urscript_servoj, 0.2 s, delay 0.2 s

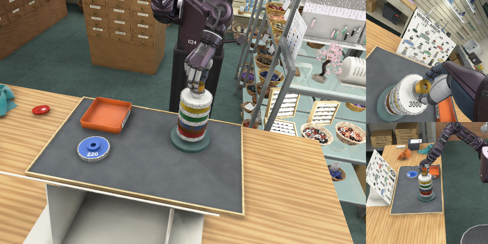R joints 133 3 -123 88 99 -73 102, 533 31 240, 0 1 -100, 89 -45 0, 33, tips 13 16 105, 20 62 105, 6 62 106, -8 34 56, -18 33 50. Torso joints 655. Base. Camera 1192 36 661, -75 -4 -66, -14 99 10
servoj([2.3286, 0.0508, -2.1496, 1.5313, 1.7339, -1.2804, 1.7792])
rq_move(150)
set_thumb([0.013, 0.016, 0.105])
set_index([0.020, 0.062, 0.105])
set_middle([0.006, 0.062, 0.106])
set_ring([-0.008, 0.034, 0.056])
set_little([-0.018, 0.033, 0.050])
set_torso([0.655])
set_base([0.000, 0.000, 0.0000])

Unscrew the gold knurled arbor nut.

servoj([2.3274, 0.0782, -2.1385, 1.5633, 1.7063, -1.2488, 1.7325])
rq_move(204)
set_thumb([0.013, 0.024, 0.103])
set_index([0.020, 0.057, 0.105])
set_middle([0.005, 0.057, 0.104])
set_ring([-0.008, 0.034, 0.055])
set_little([-0.018, 0.033, 0.049])
set_base([0.000, 0.000, 0.0002])
